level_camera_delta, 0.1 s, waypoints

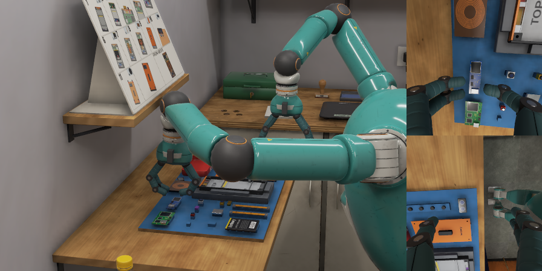R 222 616 1829, 0 100 -1, 97 0 -24, 126, tips 0 -75 146, 12 74 147, -12 74 147. L -89 661 1583, -5 100 2, 97 6 -24, 28, tips 0 23 129, 12 -22 131, -12 -22 131. Base. Camera 1602, -1 30 95, 100 2 0

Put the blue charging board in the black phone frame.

R500500500500501500500t500500500i500500500m500500500 L500507500500500500501t500500500i500500500m500500500 B499500500
